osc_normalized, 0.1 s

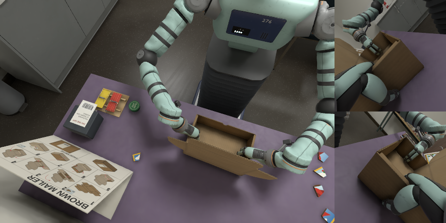R 512 -110 14, 0 -6 -100, 8 99 -6, 3, tips 13 32 103, 20 47 103, 3 49 103. L 521 127 15, 1 -9 -100, 0 100 -9, 5, tips 13 -28 103, 17 -45 103, 4 -47 103. Base. Camera 768 -76 850, -36 -19 -91, -34 94 -6

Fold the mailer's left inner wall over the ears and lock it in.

[0.004, 0.004, 0.005, 0.054, -0.008, 0.005, 1.00, -0.013, -0.078, 0.038, 0.009, 0.031, 0.013, 0.000, 0.025, 0.012, 0.001, 0.002, 0.022, 0.020, -0.003, 0.001, 1.00, -0.003, 0.043, 0.012, 0.000, -0.013, 0.004, 0.000, 0.000, 0.000, 0.000, 0.000, 0.000]
